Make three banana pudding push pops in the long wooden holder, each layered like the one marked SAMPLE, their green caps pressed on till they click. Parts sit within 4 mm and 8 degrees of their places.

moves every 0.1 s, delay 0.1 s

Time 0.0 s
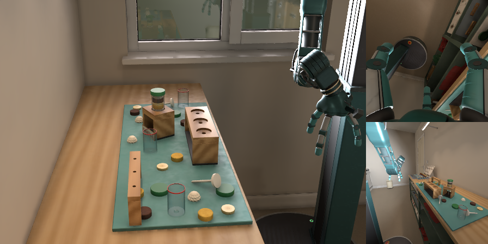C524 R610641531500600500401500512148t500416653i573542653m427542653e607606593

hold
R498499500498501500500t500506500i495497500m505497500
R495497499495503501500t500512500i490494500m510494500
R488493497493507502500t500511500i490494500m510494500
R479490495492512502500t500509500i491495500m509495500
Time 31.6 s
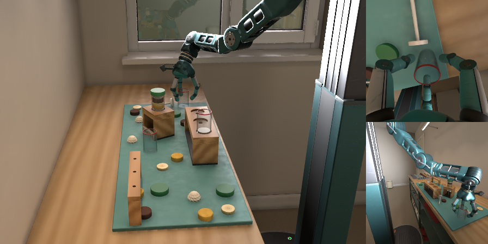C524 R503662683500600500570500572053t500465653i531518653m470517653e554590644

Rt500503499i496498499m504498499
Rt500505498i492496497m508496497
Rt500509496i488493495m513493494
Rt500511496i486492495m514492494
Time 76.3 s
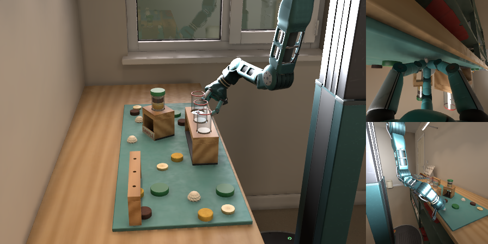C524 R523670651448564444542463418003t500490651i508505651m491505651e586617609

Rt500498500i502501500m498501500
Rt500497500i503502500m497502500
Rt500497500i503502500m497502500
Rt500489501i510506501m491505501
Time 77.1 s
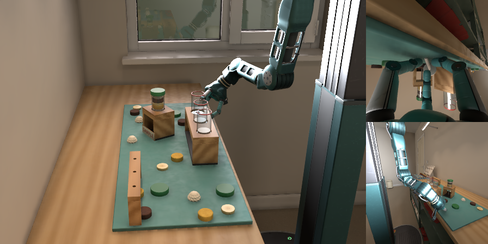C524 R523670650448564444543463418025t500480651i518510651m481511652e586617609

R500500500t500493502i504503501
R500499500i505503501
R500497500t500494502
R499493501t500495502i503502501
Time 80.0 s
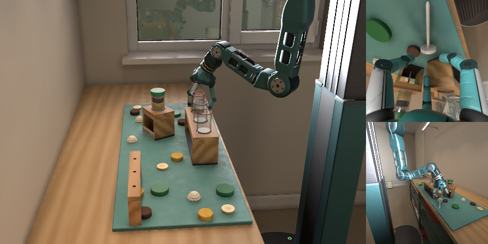C524 R514656633476594474551489415061t500462653i534519652m466519652e589618596

hold
hold
hold
R500511498495500507500
R500522496491500514500
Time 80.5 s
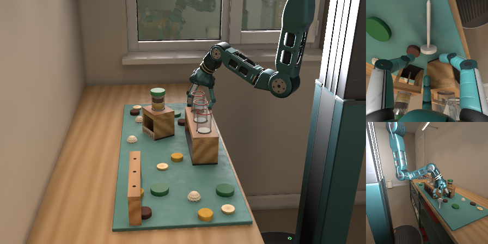C524 R514657633475593474552490415061t500462653i534519652m466519652e590618595

R501526497493500511500
R500521499t500503500i498499500m502499500
R500512500500500501500t500505500i496497500m507496500
Rt500505500m509495500
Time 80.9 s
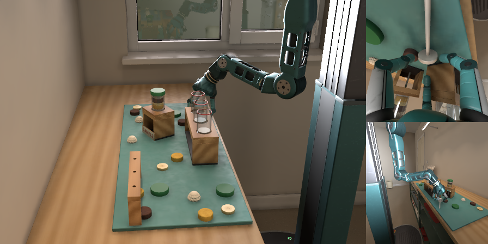C524 R514666632464587467553490416058t500463653i533519652m467519652e593618593

R500501500t500505500i496497500m504498500
Rt500505500i496498500m503498500
Ri496497500
Rt500502499i497498499m503498499
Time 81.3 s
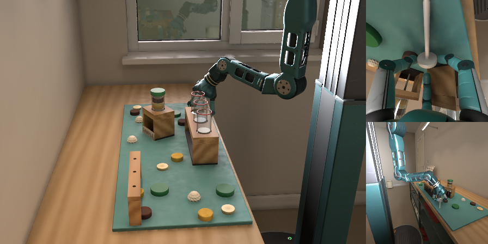C524 R514667632464587467553490416047t500469653i529517653m474515652e593618593

Rt500505498i492496497m507496498
Rt500508497i490494496m509495497
hold
Rt500509497i490494497m505497498
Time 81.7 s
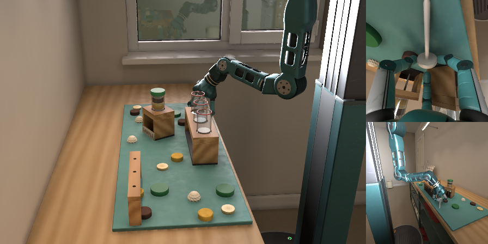C524 R514667632464587467553490416039t500469652i527516652m481511650e593618593

hold
hold
R497483501
R494464503
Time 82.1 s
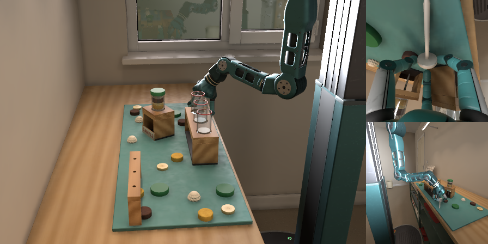C524 R513664632464587467553490416037t500470652i527516652m484509649e593618593

R492445504499499501500
R491436502497499502500
R492431493492498503500
R494432482486496504500
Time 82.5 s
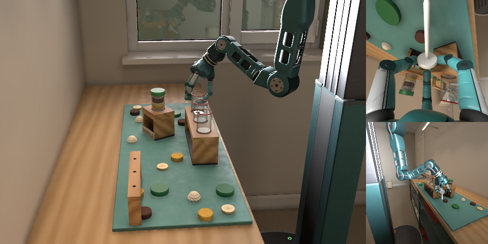C524 R510639632461584463554488417037t500470652i527516652m484509649e586618599

R495442470477492506500
R496452463470489508500
R499461462466488510500
R502466466465489510500
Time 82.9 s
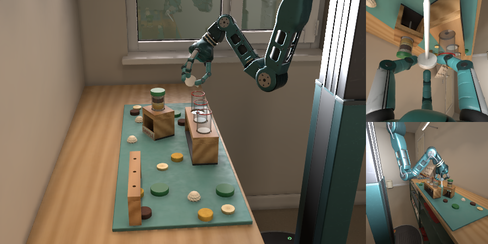C524 R508618617460560430567467433037t500470652i527516652m484509649e580616607

R504467473465490509500
R506467481465490509500
R509469489464491510500
R511472497465493510500
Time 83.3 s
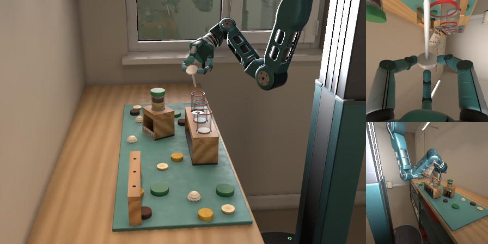C524 R511603607466513407580451465037t500470652i527516652m484509649e581616609

R511482504469495509500
R511495507475497507500
R508517505483498505500
R505536501491499503500
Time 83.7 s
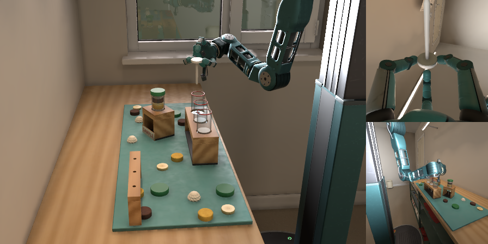C524 R515600610472475407587452487037t500470652i527516652m484509649e583617607

R503547499496500501500
R501548499499500500500
R500538500
R500526500
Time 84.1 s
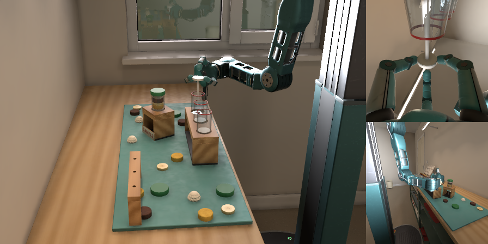C524 R516618609473471408587452489037t500470652i527516652m484509649e584617606

R500513499
hold
hold
hold
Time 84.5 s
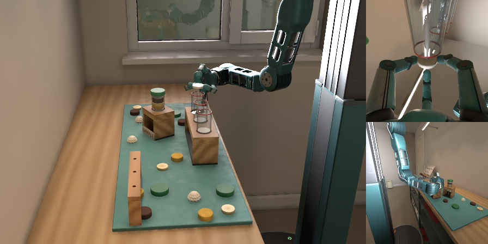C524 R516621609473472408587452489037t500470652i527516652m484509649e584617607

R500500500
R501502501
R501505501
R500506501
R500506501
